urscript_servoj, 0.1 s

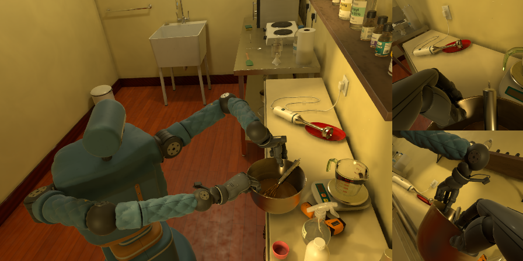R joints 123 -23 -110 64 -131 -4 -110, 480 387 108, 4 62 -78, 12 77 62, 0, tips 17 40 123, 24 57 124, 6 54 125, -14 59 120. L joints 17 102 11 113 73 -110 141, 460 577 110, 32 5 -94, 45 -89 11, 6, tips 17 -35 124, 24 -56 125, 6 -58 125, -13 -41 67. Torso joints 167. Camera 1016 -96 885, -72 40 -57, 56 82 -13
servoj([2.1456, -0.3957, -1.9175, 1.1187, -2.2934, -0.0647, -1.9198]) # right
rq_move(255) # right
set_thumb([0.017, 0.040, 0.123]) # right
set_index([0.024, 0.057, 0.124]) # right
set_middle([0.006, 0.054, 0.125]) # right
set_ring([-0.014, 0.059, 0.120]) # right
servoj([0.3011, 1.7847, 0.1870, 1.9765, 1.2730, -1.9169, 2.4615]) # left
rq_move(239) # left
set_thumb([0.017, -0.035, 0.124]) # left
set_index([0.024, -0.056, 0.125]) # left
set_middle([0.006, -0.058, 0.125]) # left
set_ring([-0.013, -0.041, 0.067]) # left
set_torso([0.167])

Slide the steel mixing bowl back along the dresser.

servoj([2.1371, -0.3920, -1.9077, 1.1210, -2.2983, -0.0570, -1.9280]) # right
set_thumb([0.019, 0.056, 0.117]) # right
set_index([0.024, 0.049, 0.121]) # right
set_middle([0.006, 0.044, 0.119]) # right
set_ring([-0.014, 0.056, 0.119]) # right
rq_move(255) # left
set_thumb([0.017, -0.036, 0.124]) # left
set_index([0.023, -0.052, 0.125]) # left
set_middle([0.006, -0.053, 0.125]) # left
